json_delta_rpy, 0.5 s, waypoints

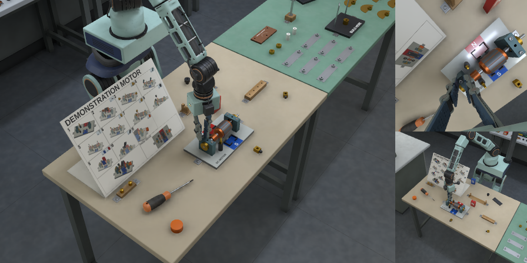R 517 -155 89, 0 0 -100, 45 89 0, 16. Base. Camera 1245 -1118 1301, -44 56 -71, 79 62 0

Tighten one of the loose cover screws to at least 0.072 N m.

{"arm": {"position": {"x": 0.1, "y": 0.3, "z": 0.1}, "rotation": {"roll": 0.2, "pitch": 0.1, "yaw": -30.8}, "grip": 0.00}, "base": {"forward": 0.0, "left": -0.1, "turn_left": 0.0}}
